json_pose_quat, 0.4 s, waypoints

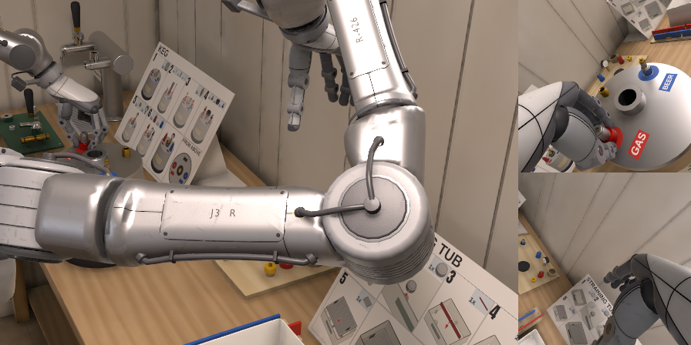R 499 -334 538, 0 0 -100, 100 0 0, 104, tips 9 -10 133, 25 112 135, 7 113 135, -11 113 131. L 615 331 222, 1 1 -100, -60 80 0, 17, tips 16 -35 133, 26 -69 136, 7 -68 135, -11 -46 60. Base. Camera -355 -888 980, 70 53 -48, 62 -79 3
{"right": {"position": [0.499, -0.334, 0.538], "rotation": [0.001, -0.707, -0.707, 0.000], "gripper": 0.104, "thumb": [0.009, -0.010, 0.133], "index": [0.025, 0.112, 0.135], "middle": [0.007, 0.113, 0.135], "ring": [-0.011, 0.113, 0.131]}, "left": {"position": [0.615, 0.331, 0.222], "rotation": [0.005, -0.318, 0.948, 0.004], "gripper": 0.017, "thumb": [0.016, -0.035, 0.133], "index": [0.026, -0.069, 0.136], "middle": [0.007, -0.068, 0.135], "ring": [-0.011, -0.046, 0.060]}, "base": [0.000, 0.000, 0.000]}

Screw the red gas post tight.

{"right": {"position": [0.499, -0.332, 0.538], "rotation": [0.001, -0.707, -0.707, 0.001]}, "left": {"position": [0.614, 0.332, 0.222], "rotation": [0.000, 0.041, 0.999, 0.003], "gripper": 0.003, "thumb": [0.017, -0.053, 0.127], "index": [0.023, -0.055, 0.131], "middle": [0.006, -0.058, 0.131], "ring": [-0.011, -0.047, 0.060]}}
